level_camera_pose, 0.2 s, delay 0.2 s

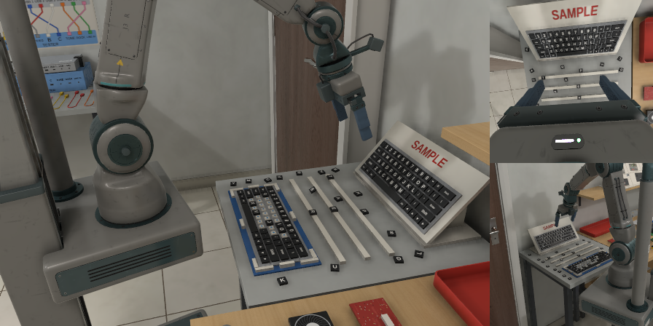R 216 313 809, 34 94 6, 18 0 -98, 110. Base. Camera 518, -2 44 90, 100 5 0
R554578452534594506518500402110 B500500500

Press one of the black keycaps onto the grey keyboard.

R554589452
